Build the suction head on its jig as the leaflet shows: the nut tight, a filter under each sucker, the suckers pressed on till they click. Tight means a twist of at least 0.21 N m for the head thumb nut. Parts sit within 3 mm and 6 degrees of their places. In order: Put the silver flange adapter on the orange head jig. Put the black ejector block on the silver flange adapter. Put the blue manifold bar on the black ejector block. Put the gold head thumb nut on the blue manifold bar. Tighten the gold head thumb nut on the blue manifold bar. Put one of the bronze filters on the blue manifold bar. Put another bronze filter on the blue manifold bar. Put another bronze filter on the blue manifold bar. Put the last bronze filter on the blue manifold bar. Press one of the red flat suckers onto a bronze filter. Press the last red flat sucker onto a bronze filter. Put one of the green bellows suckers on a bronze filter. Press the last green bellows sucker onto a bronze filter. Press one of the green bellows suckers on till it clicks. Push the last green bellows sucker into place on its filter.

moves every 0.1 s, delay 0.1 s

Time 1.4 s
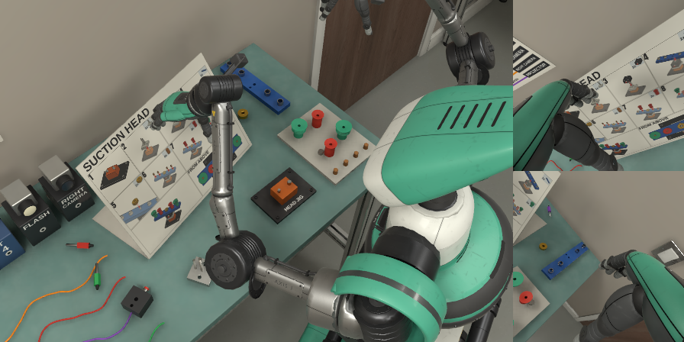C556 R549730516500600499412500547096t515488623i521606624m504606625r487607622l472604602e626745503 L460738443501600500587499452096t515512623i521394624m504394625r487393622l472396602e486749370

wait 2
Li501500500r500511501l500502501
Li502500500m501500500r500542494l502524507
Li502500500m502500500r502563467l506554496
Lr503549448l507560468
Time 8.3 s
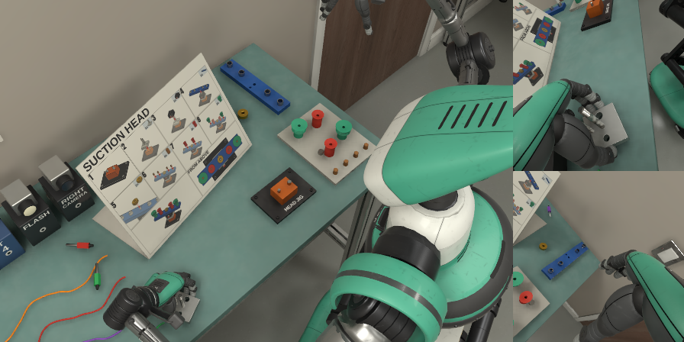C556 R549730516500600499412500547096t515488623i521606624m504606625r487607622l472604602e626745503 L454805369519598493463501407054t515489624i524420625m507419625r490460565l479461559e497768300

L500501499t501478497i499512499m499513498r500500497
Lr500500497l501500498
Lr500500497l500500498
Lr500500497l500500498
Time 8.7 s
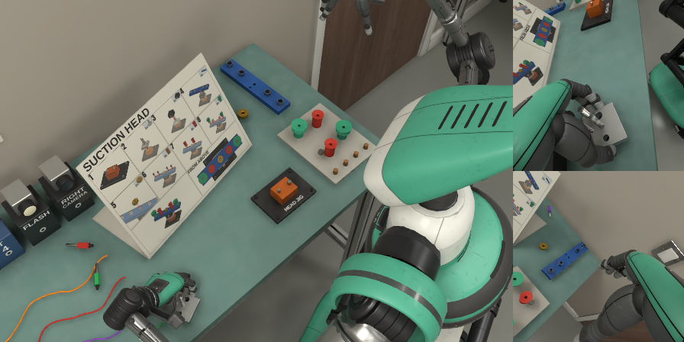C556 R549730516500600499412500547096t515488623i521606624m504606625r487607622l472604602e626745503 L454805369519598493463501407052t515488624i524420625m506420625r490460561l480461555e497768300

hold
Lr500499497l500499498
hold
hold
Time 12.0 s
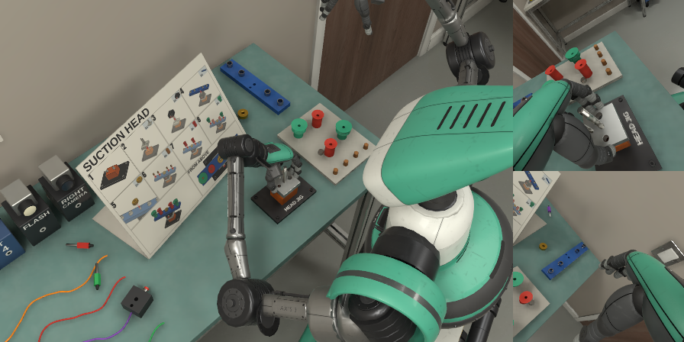C556 R549730516500600499412500547096t515488623i521606624m504606625r487607622l472604602e626745503 L514792443515598486427501431052t514488624i523421626m506421625r490457556l478458551e491773357

L500505500
L500505500
L500505500
L500504500
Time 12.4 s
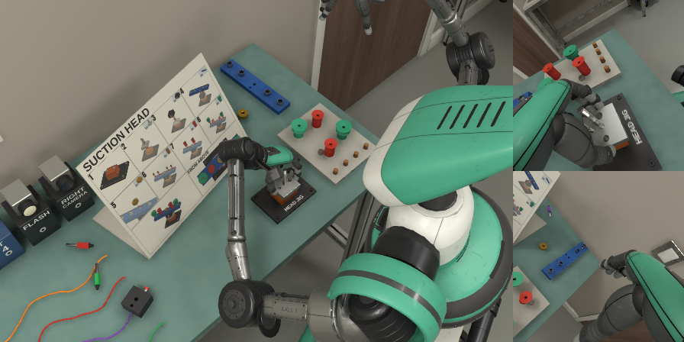C556 R549730516500600499412500547096t515488623i521606624m504606625r487607622l472604602e626745503 L514794443515598486427501431052t514488624i523421626m506421625r490457556l478458551e492774357

hold
hold
L500499500
hold
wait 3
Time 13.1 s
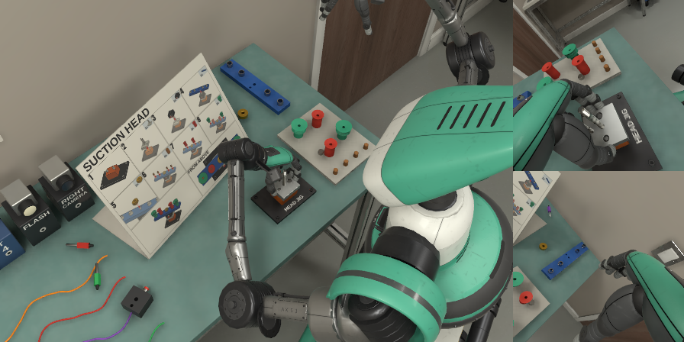C556 R549730516500600499412500547096t515488623i521606624m504606625r487607622l472604602e626745503 L514795443515598486427501431052t514488624i524421626m506421625r490457556l478458551e492774357

hold
Lt501486499i499506499m500507499
Lt500498500i500501500m500501500
Lt500501500i500499500m500499500
Lt500501500i500499500m500499500
L500499499t500501500i500498500m500498500
Lt500502500i500497500m500498500
Lt500503500i500496500m500496500
L500499500t500507500i500492500m500492500r500501502l500501501
L500497500t501507500i500491500m500491500r500502506l501502505
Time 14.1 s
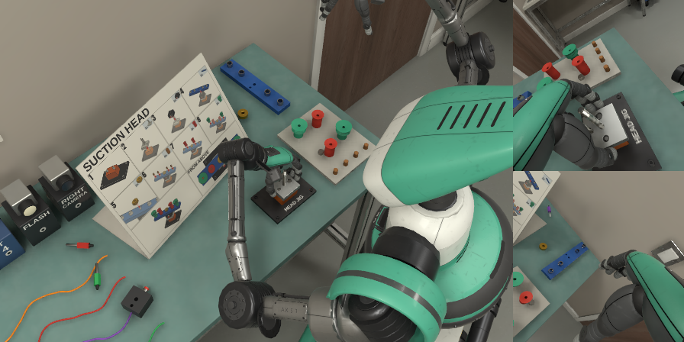C556 R549730516500600499412500547096t515488623i521606624m504606625r487607622l472604602e626745503 L514794443515598486427501431065t514494624i524414626m506414626r490458556l478458551e491774357

L500487500r500501505l500502504
L500474500r500501503l501501505
L500458500r500502503l500501504
L497451497500498500500r500502503l501501504e485472503
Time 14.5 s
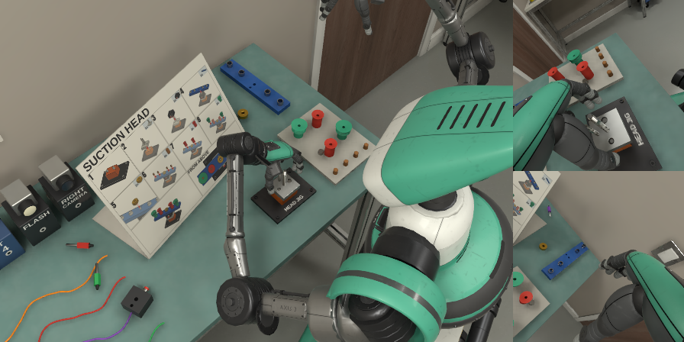C556 R549730516500600499412500547096t515488623i521606624m504606625r487607622l472604602e626745503 L514784443514598486427501431076t515499624i524408626m506408625r490460562l479461557e490770359

L480461482501491501500r500500502l500500502e481476479
L461477466501483501500t500499500r500500502
L452487457502477501500
L451490456502474502500r500499502
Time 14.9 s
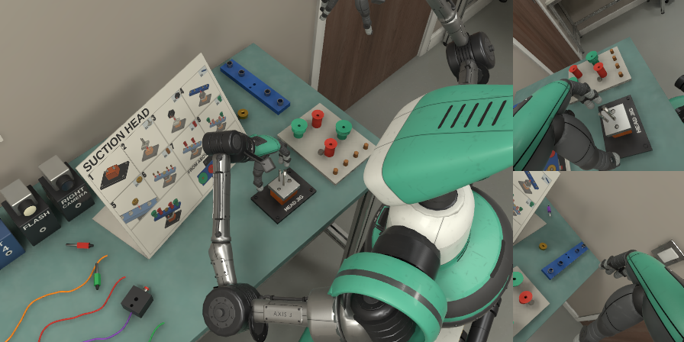C556 R549730516500600499412500547096t515488623i521606624m504606625r487607622l472604602e626745503 L500772432515598491444501417076t515499624i524408626m506408625r490461565l478461559e483764344

L452492457501472503500r500499501
L452493459500471503500e504499448
L453496460500469503500
L454498460500469503500
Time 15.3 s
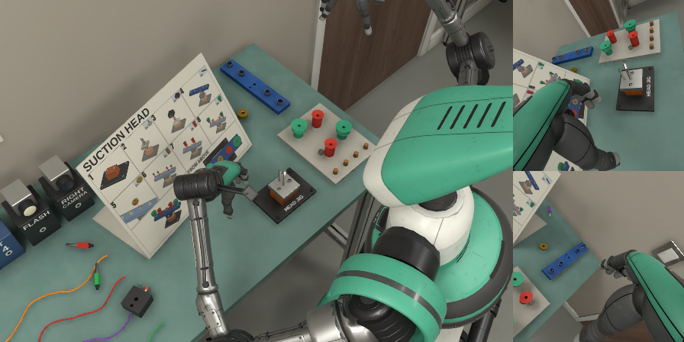C556 R549730516500600499412500547096t515488623i521606624m504606625r487607622l472604602e626745503 L480770415513599499484501401076t515499624i524408626m506408625r490460566l478461559e485763321

L455499460500469504500
L456500460499469504500
L456501461499469503500
L455503461498469503500
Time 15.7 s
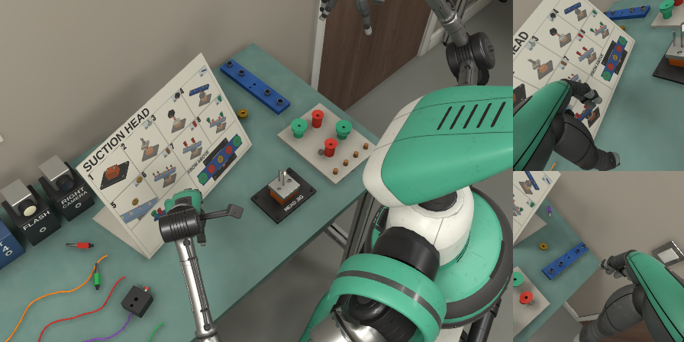C556 R549730516500600499412500547096t515488623i521606624m504606625r487607622l472604602e626745503 L463770400508600503525501403076t515499624i524408626m506408625r490460566l478461559e489760307

L454508461498469503500
L454512461498470503500
L455518461498471503500
L457523463497474503500
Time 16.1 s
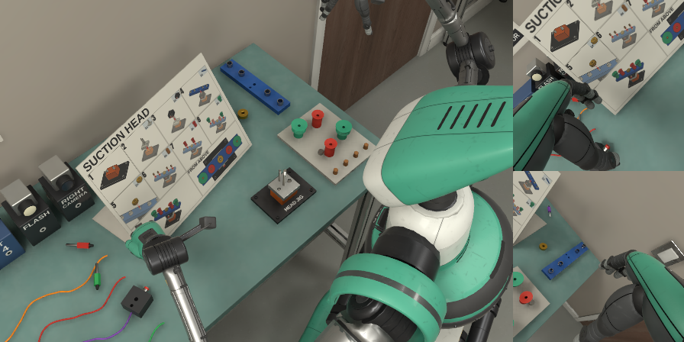C556 R549730516500600499412500547096t515488623i521606624m504606625r487607622l472604602e626745503 L441775382503600503568501427076t515499624i524408626m506408625r490460566l478461559e496755293

L464527470497478502500
L473529477498483502500
L483527486499488501500
L492523493499492501500
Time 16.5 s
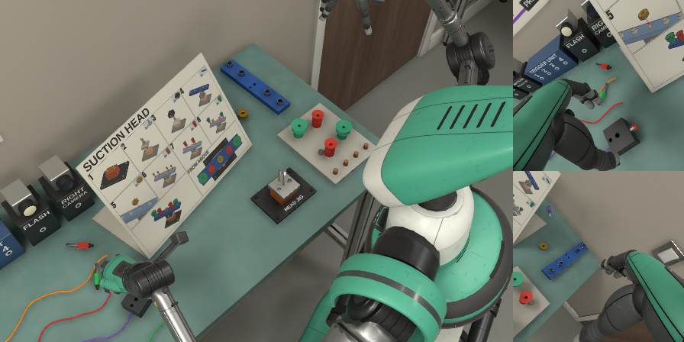C556 R549730516500600499412500547096t515488623i521606624m504606625r487607622l472604602e626745503 L429785372500600501584500446076t515499624i524408626m506408625r490460566l478461559e498755290

L497513498
L500505500
hold
hold
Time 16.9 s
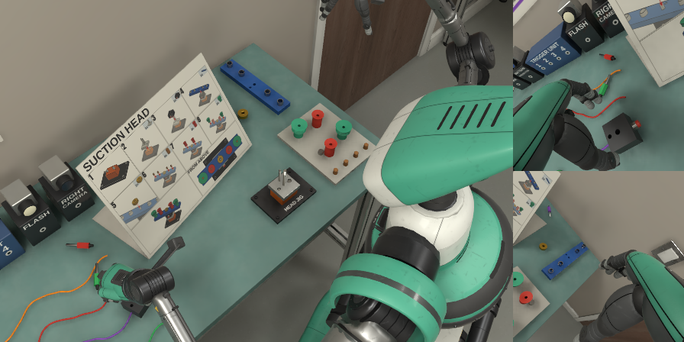C556 R549730516500600499412500547096t515488623i521606624m504606625r487607622l472604602e626745503 L427790371499600501587501450076t515499624i524408626m506408625r490460566l478461559e498756290

L501508500t500496500i500502500m500503500
L502518501499499499500t500494500i500504500m500505500
L502525501t500494500i500504500m500505500
L502525500t500495500i500504500m500505500
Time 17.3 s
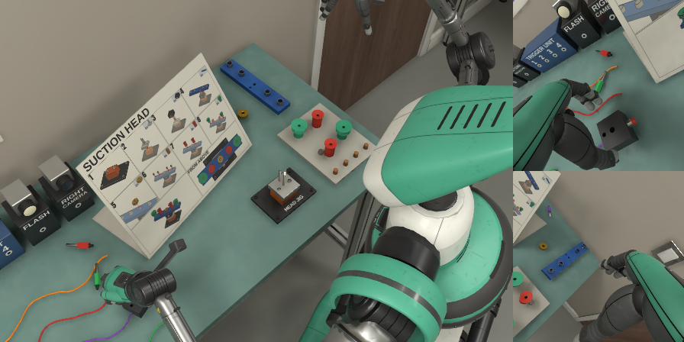C556 R549730516500600499412500547096t515488623i521606624m504606625r487607622l472604602e626745503 L428795371500600500587500451068t515494624i523411626m506412625r490460566l478461559e499757290

L501522500t500495500i500504500m500505500
L500516500500499500500t500495500i500504500m500505500
L500508500t500495500i500504500m500505500
Lt500496500i500504500m500505500
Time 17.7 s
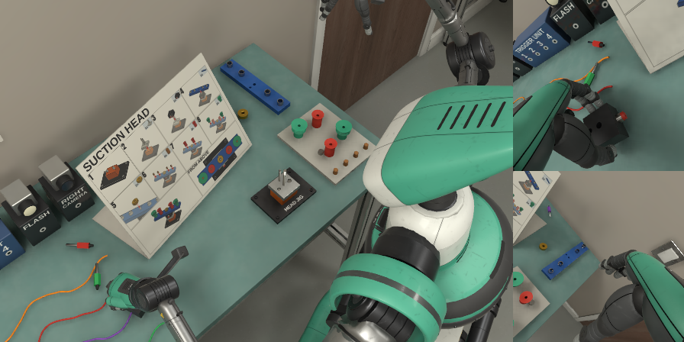C556 R549730516500600499412500547096t515488623i521606624m504606625r487607622l472604602e626745503 L428803371501600500588499452055t516488624i523416626m506419626r490460566l478461559e500760291

Lt499496500i500504500m500505500
Lt499496500i500505500m500505500
Lt500501500i500505500m500506500
L500500500i500505500m500500499
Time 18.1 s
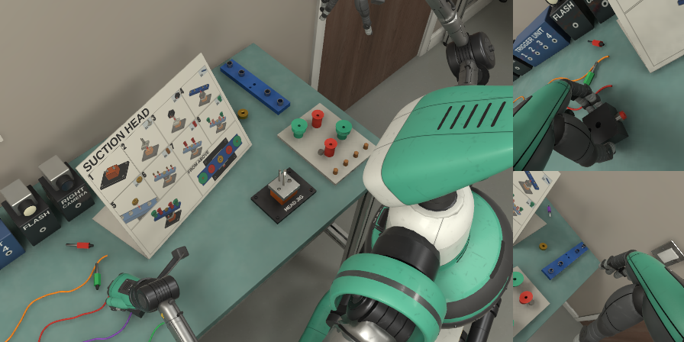C556 R549730516500600499412500547096t515488623i521606624m504606625r487607622l472604602e626745503 L428803371500600500588499452048t515486624i523422626m506423626r490460566l478461559e500760290

Li500505500
Li500506500
Lt500494500i500502500m500504500
Lt501485498i500505499m500508499r500500497l501500498
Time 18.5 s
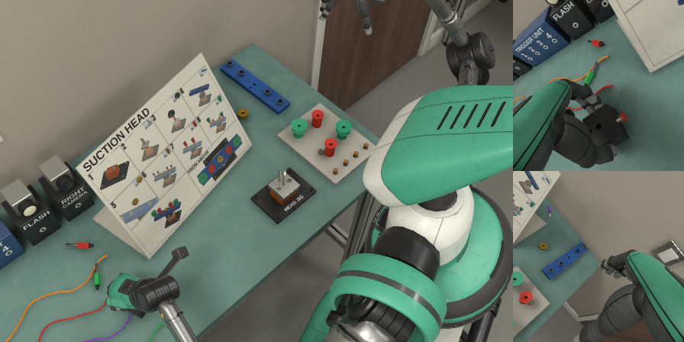C556 R549730516500600499412500547096t515488623i521606624m504606625r487607622l472604602e626745503 L428803371500600500588499452048t515487624i524425626m506423625r490460566l478461559e500760291

Lt502477496i499509498m500511498
Lt502477496i499510498r500500497l501500497
Lt501477496i499512498m499512497r500500497
Lr500500497l500500498
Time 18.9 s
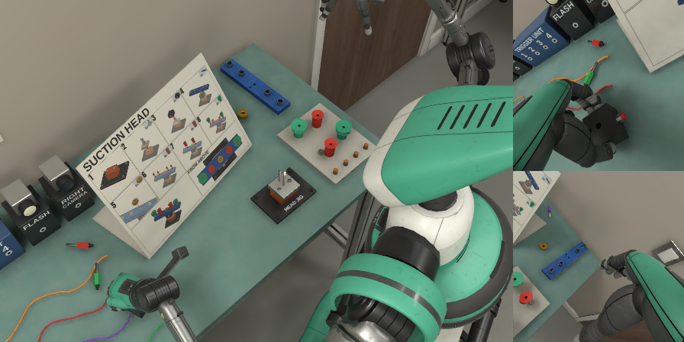C556 R549730516500600499412500547096t515488623i521606624m504606625r487607622l472604602e626745503 L428803371500600500588499452045t515485624i524425626m506425625r490460562l479461556e500760290

L501498500r500500497l500500498
L504491503500502500500m500511497r500500497l500499498
L509482508500504500500
L522480518500510500500r500499498l500499498
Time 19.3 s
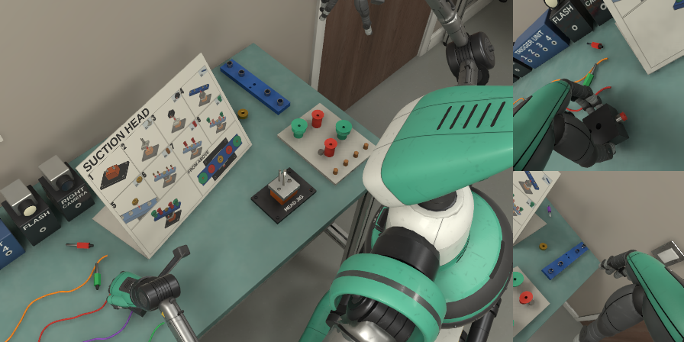C556 R549730516500600499412500547096t515488623i521606624m504606625r487607622l472604602e626745503 L430800373500600500586499449044t515485624i524426626m506426625r491460559l479460554e500759290

L536482530500517500500
L544483537500523500500
L546482539500527500500r499499498l500499498
L546483539500529500500
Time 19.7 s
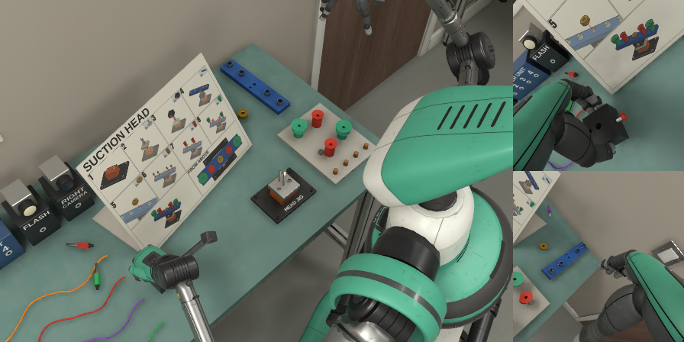C556 R549730516500600499412500547096t515488623i521606624m504606625r487607622l472604602e626745503 L447792387500600499567500425044t515485624i524426626m506426625r490459557l478459552e498760293

L546484538500531500500e489506517
L545484537500531499500t502476495r500498499e487506521
L543484536500531499500
L542484536501531499500
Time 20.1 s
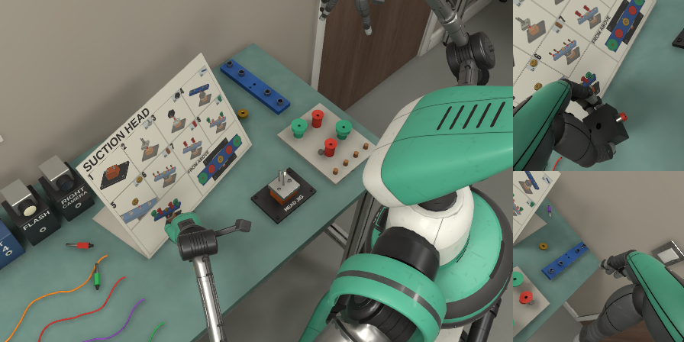C556 R549730516500600499412500547096t515488623i521606624m504606625r487607622l472604602e626745503 L466786402499600499527500404044t515485624i524426626m506425625r490457556l478458551e493763301

L542485536501532499500
L542484535500532500500
L542484535500531500500
L543484537501530499500
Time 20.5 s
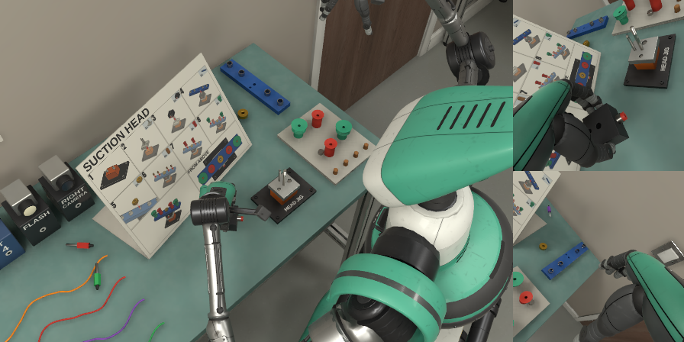C556 R549730516500600499412500547096t515488623i521606624m504606625r487607622l472604602e626745503 L484779417499600500481500402044t515485624i524426626m506425625r490457555l478458551e487766318

L545483538501530499500
L546483538500529500500
L545484537500527500500
L540487534501522500500
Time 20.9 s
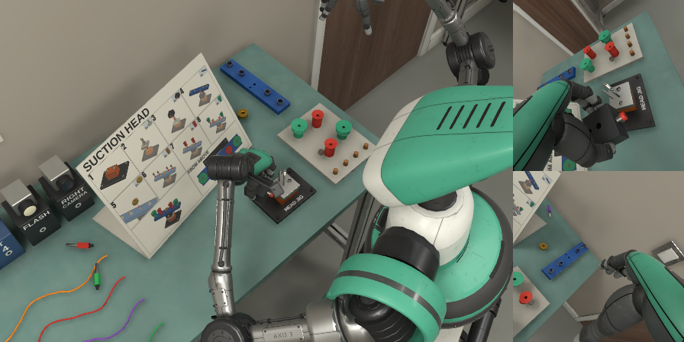C556 R549730516500600499412500547096t515488623i521606624m504606625r487607622l472604602e626745503 L503772433499600500442500419044t515485624i524426626m506425625r490457555l478458551e483765342

L534490529501517499500
L526496521501512499500
L518500514501508500500
L509501507501504500500
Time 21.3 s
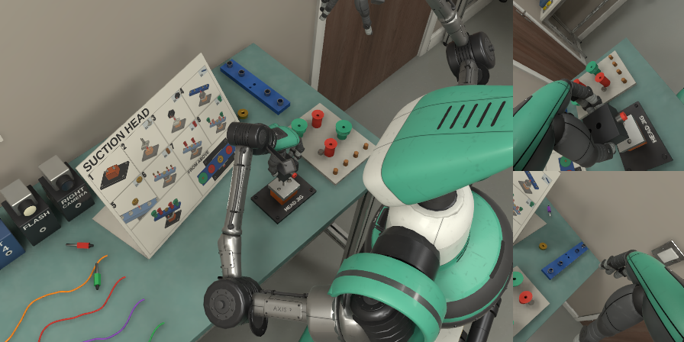C556 R549730516500600499412500547096t515488623i521606624m504606625r487607622l472604602e626745503 L514770442500600501427501432044t515485624i524426626m506425625r490457555l478458551e485763356

L503500502
L500500500
hold
Lt503477496
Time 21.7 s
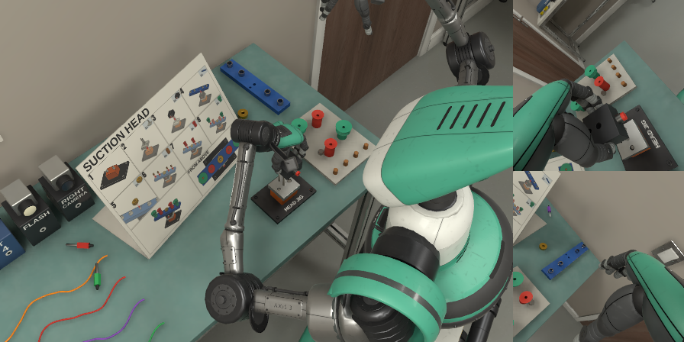C556 R549730516500600499412500547096t515488623i521606624m504606625r487607622l472604602e626745503 L515771443500600502426501433044t515485624i524426626m506425625r490457555l478458551e485763356

L498500500499499500500
L497502499499499499500
L497503499499499499500
L498504500
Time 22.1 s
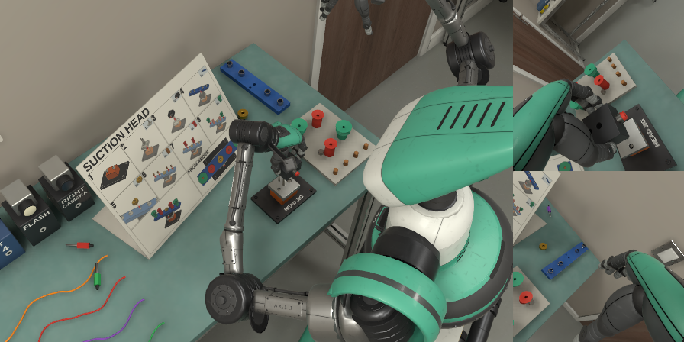C556 R549730516500600499412500547096t515488623i521606624m504606625r487607622l472604602e626745503 L514772443501600501427501432044t516485624i524426626m506426625r490457555l478458551e485764356

L499504500
L500504500
L500505499
L500505499
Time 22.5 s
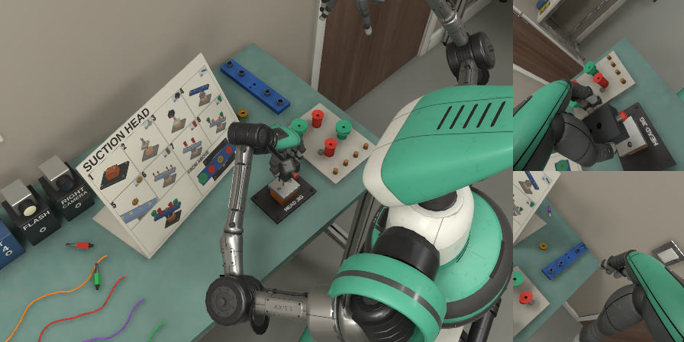C556 R549730516500600499412500547096t515488623i521606624m504606625r487607622l472604602e626745503 L514774443501600500427501432044t516485624i524426626m506426625r490457555l478458551e486765355

hold
L500500500
hold
Lt500477496
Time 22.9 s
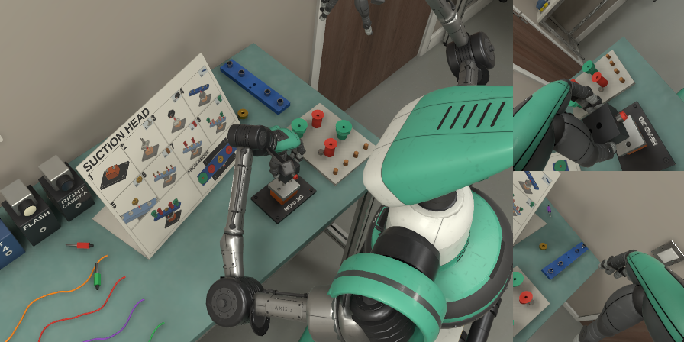C556 R549730516500600499412500547096t515488623i521606624m504606625r487607622l472604602e626745503 L514775443501600500427501432044t516485624i524426626m506426625r490457555l478458551e486765355

L500500500
L500507500
L500514499
L500518499
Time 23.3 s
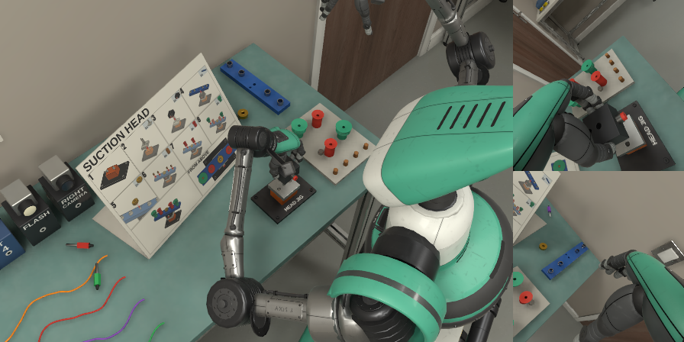C556 R549730516500600499412500547096t515488623i521606624m504606625r487607622l472604602e626745503 L514777443501600501427501432044t515485624i524426626m506426625r490457555l478458551e486766354

L500520499
L500520500
L500519500
L500516499
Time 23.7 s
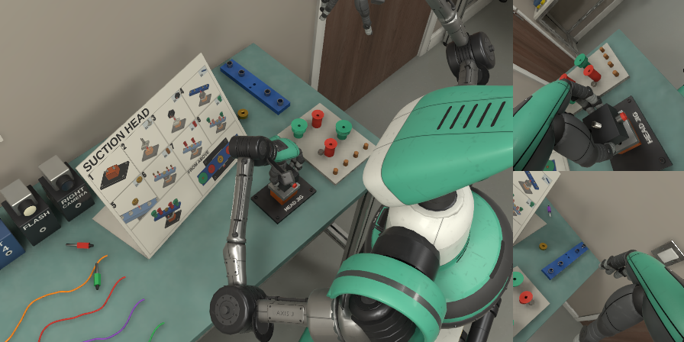C556 R549730516500600499412500547096t515488623i521606624m504606625r487607622l472604602e626745503 L514786443501600500427501431044t515485624i524426626m506425625r490457555l478458551e488770352

L500512499
L500506499
L500502500
hold
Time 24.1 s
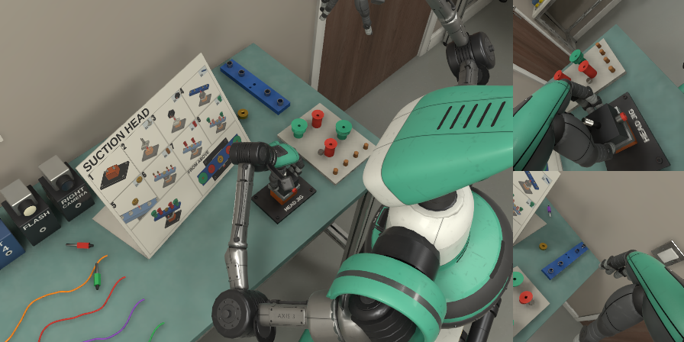C556 R549730516500600499412500547096t515488623i521606624m504606625r487607622l472604602e626745503 L514789443501600500427501431044t515485624i524426626m506425625r490457555l478458551e488772351

hold
Lt503477496
Ri501500500r500492501l500499501
Ri502500500m501500500r500462496l502480507
Rm502500500r502438470l505448498
Rm502500500r503449450l507439471
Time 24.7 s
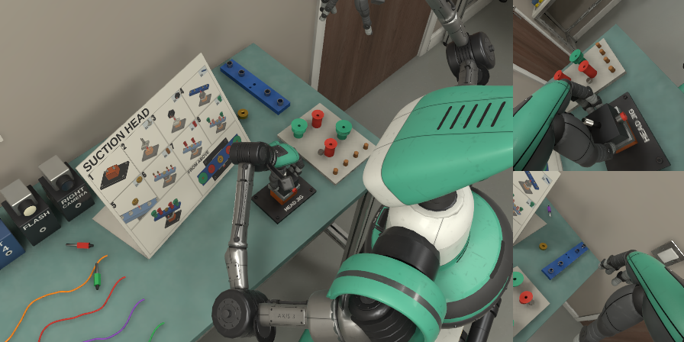C556 R549730516500600499412500547096t515488623i523605624m505606625r487563614l474577609e626745503 L514789443501600500427501432044t515485624i524426626m506425625r490457555l478458551e488771351

Ri501500500r503477453l505462452
Rl502489465
Rr500500492l500501484
hold
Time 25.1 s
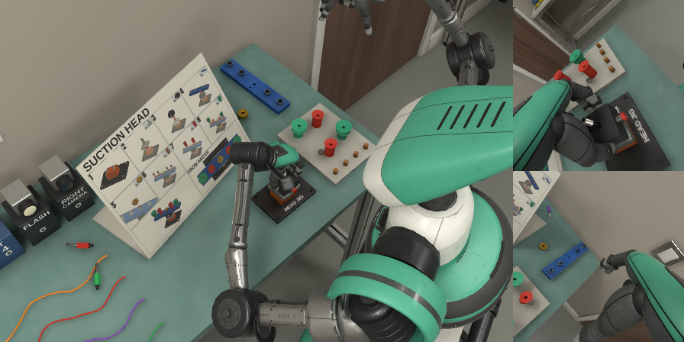C556 R549730516500600499412500547096t515488623i524605624m506606625r490540567l479539562e626745503 L514789443501600500427501432044t515485624i524426626m506425625r490457555l478458551e488771351

Rr500500499 Lt501488499i499506499m500506499
Rl500500499 Lt499500500i500501500m500501500
Lt500501500i500499500m500499500
L499500499t500501500i500498500m500498500
Lt500501500i500498500m500498500
Lt500502500i500497500m500498500
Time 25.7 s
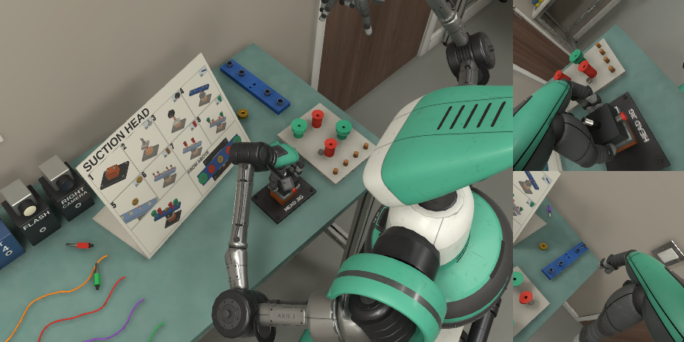C556 R549730516500600499412500547096t515488623i524605624m506606625r490540566l478539560e626745503 L514789443501600500427501432050t515487625i524423626m507423625r490457555l478458551e488772351

Lt500507500i500490500m500491500r500502504l500501503
L500499500m500491500
Lt500504500r500502507l501502506
L501494500t500501500l500501503
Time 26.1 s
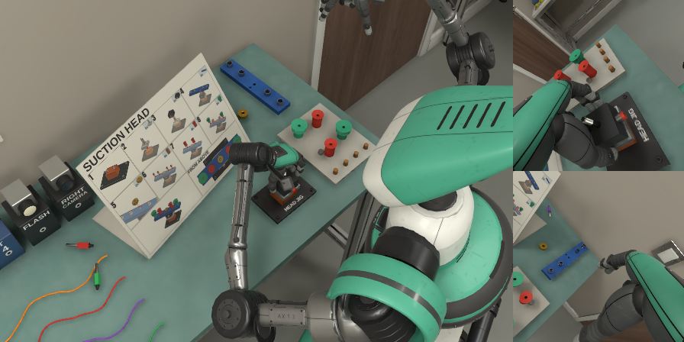C556 R549730516500600499412500547096t515488623i524605624m506606625r490540566l478539560e626745503 L514789443501600500427501431065t515494625i524413626m507414625r490459560l478460554e488771351

L501484500r500500504l500500503
L498474498t500499500r500500502l500500502
L492466491500498500500r500500502
L483463482500496500500r500500502l501500501
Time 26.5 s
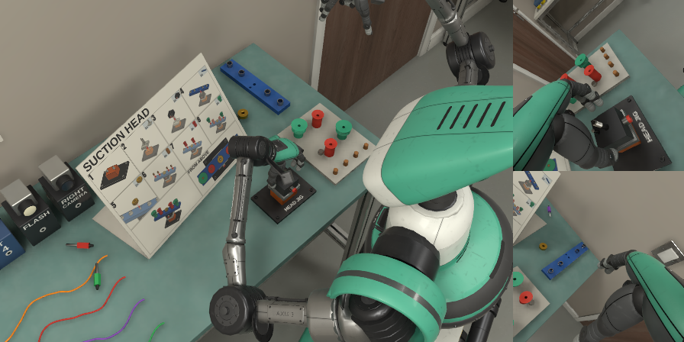C556 R549730516500600499412500547096t515488623i524605624m506606625r490540566l478539560e626745503 L512779442501600501428501431065t515493625i524413626m507413625r490459565l478460558e486768352

L473465472500494500500l501500501
L465469465500492500500
L462473461500490500500l500501501e491486464
L461477460500489500500
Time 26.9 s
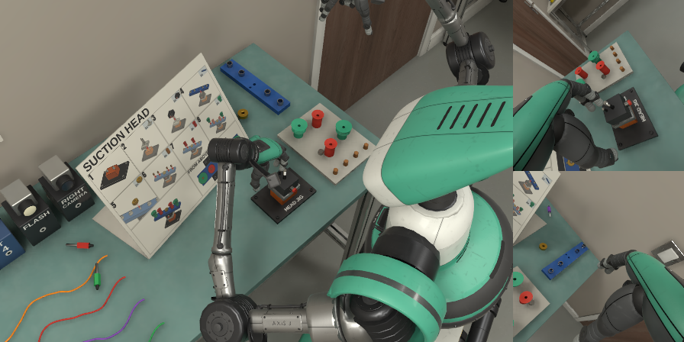C556 R549730516500600499412500547096t515488623i524605624m506606625r490540566l478539560e626745503 L499766428500600501436501423065t515493625i524413626m507413625r490459566l479461559e482762340

L460480459499489500500
L459485458499489499500
L458490458499488500500
L458495457499487500500
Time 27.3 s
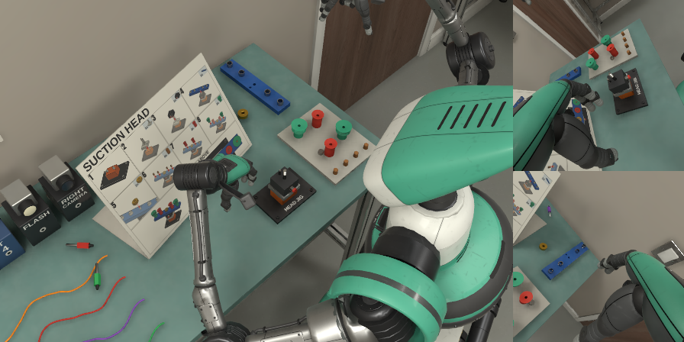C556 R549730516500600499412500547096t515488623i524605624m506606625r490540566l478539560e626745503 L484760413501600502448502415065t515493625i524413626m507413625r490459566l479461559e482759328

L458497457499487500500
L458499457500487500500
L458500457500487500500
L458500457499487500500
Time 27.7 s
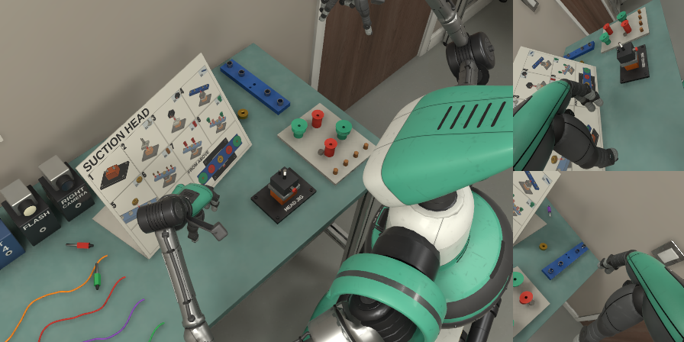C556 R549730516500600499412500547096t515488623i524605624m506606625r490540566l478539560e626745503 L466759395501600502466502406065t515493625i524413626m507413625r490459566l479461559e485757312

L458500457499488501500
L458500457499488501500
L458500457499488500500
L458499457499489500500
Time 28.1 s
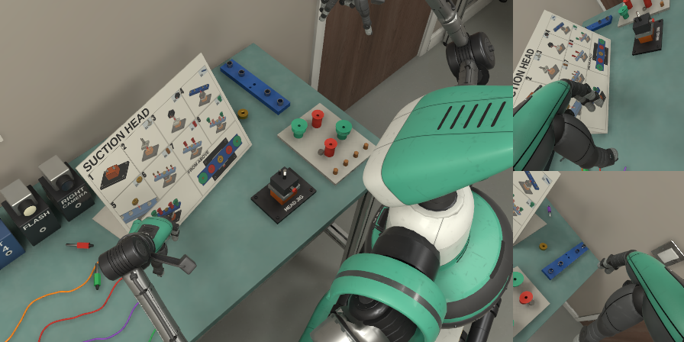C556 R549730516500600499412500547096t515488623i524605624m506606625r490540566l478539560e626745503 L446759374501600501485501401065t515493625i524413626m507413625r490459566l479461559e490753300

L459499458499490501500e502489491
L462500461499491501500
L467500466500493500500
L473499472500495500500
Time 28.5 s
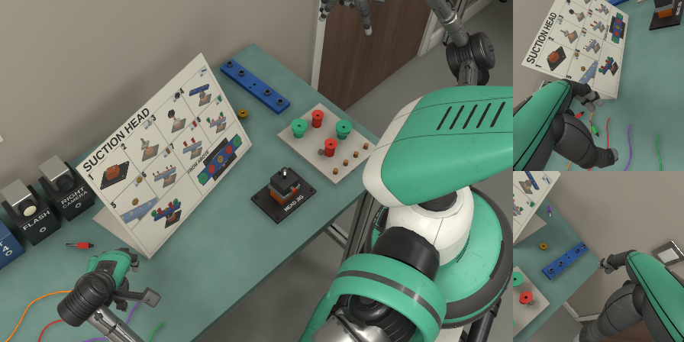C556 R549730516500600499412500547096t515488623i524605624m506606625r490540566l478539560e626745503 L429759358501600501498501400065t515493625i524413626m507413625r490459566l479461559e490749298

L479500479499496501500
L486500487499497501500
L494500494
hold
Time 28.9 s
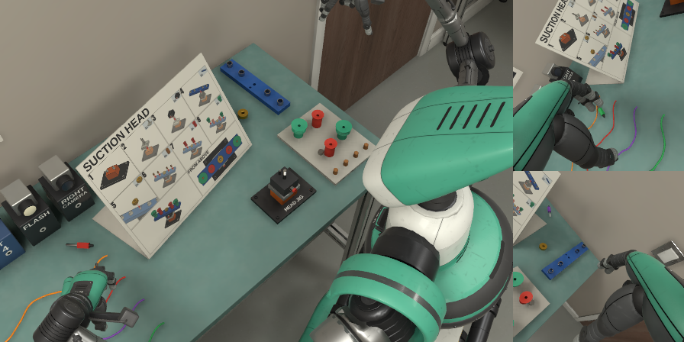C556 R549730516500600499412500547096t515488623i524605624m506606625r490540566l478539560e626745503 L423759351500600501503501400065t515493625i524413626m507413625r490459566l479461559e489748299

hold
hold
R499500500500499500500
R497503502499497500500
